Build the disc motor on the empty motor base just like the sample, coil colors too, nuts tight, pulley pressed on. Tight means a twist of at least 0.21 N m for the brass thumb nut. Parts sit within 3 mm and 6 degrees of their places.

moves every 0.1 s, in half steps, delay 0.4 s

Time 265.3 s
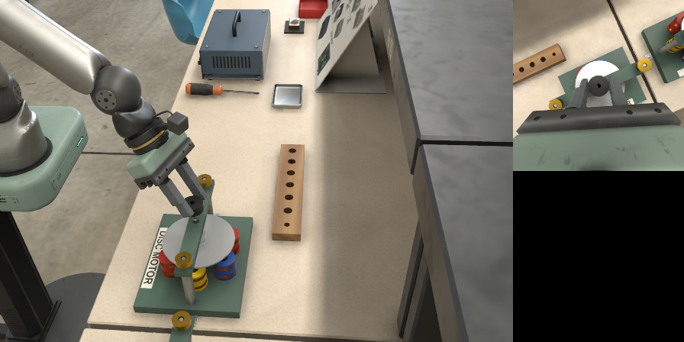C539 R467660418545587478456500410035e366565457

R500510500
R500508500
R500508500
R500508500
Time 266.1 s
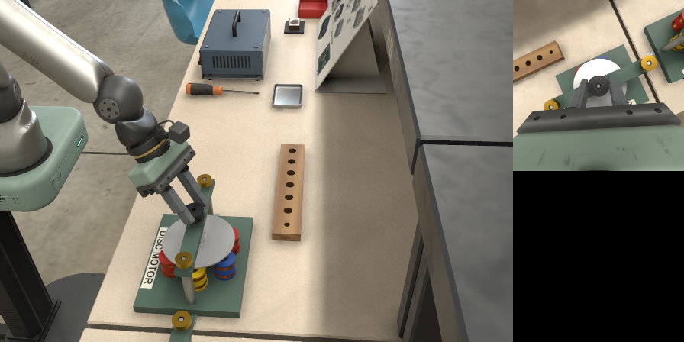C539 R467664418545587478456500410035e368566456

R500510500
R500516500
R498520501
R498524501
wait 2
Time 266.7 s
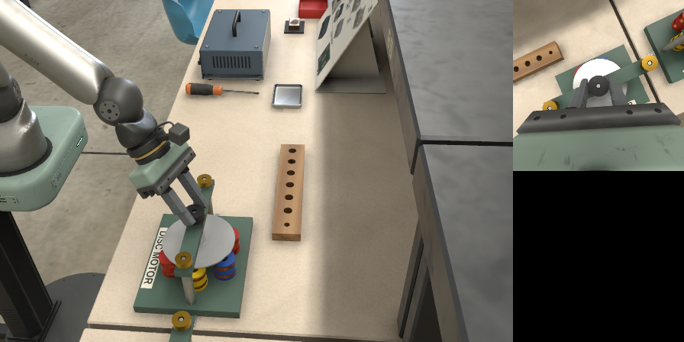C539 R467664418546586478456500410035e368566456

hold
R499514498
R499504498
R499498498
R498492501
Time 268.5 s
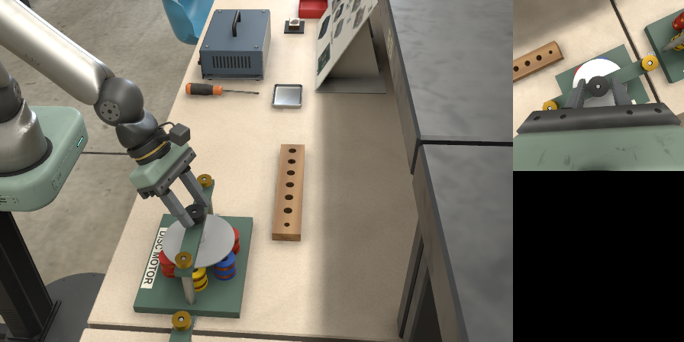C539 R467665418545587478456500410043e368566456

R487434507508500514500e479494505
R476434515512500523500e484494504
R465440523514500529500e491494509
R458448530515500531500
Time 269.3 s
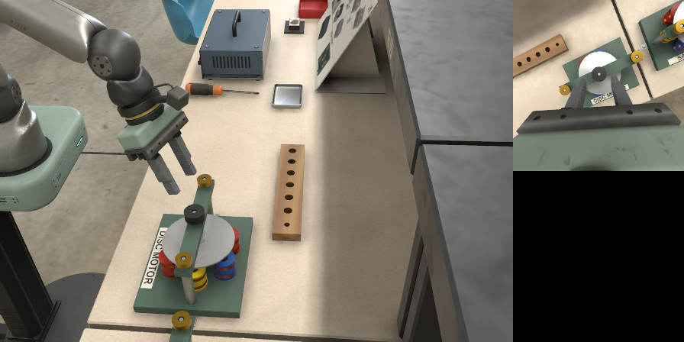C539 R462646421531594485456500410043e363563460

R461474525510500517500
R478486514
R492496503501500504500
R500502500
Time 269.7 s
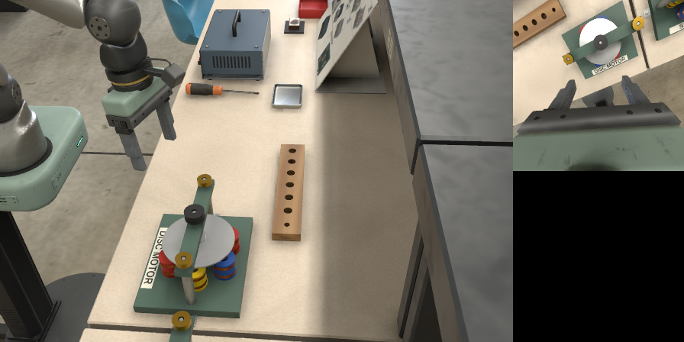C539 R450637429508600496456500410080e363561464

hold
hold
hold
hold
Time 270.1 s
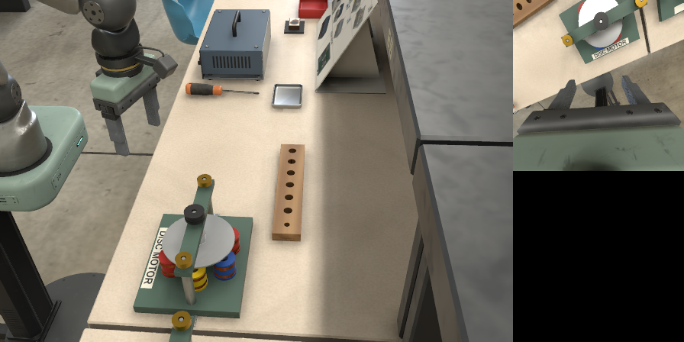C539 R445633433501600500456500410080e362560466

hold
hold
hold
hold
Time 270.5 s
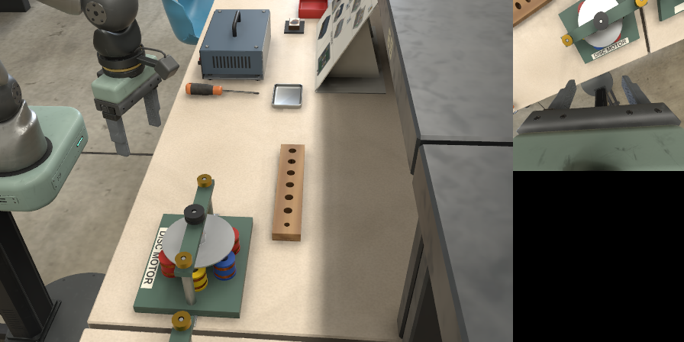C539 R445633433500600500456500410080e362560466

hold
hold
hold
hold
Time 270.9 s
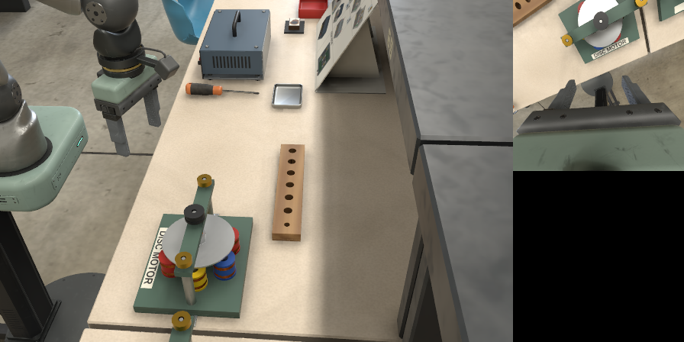C539 R445633433500600500456500410080e362560466

done
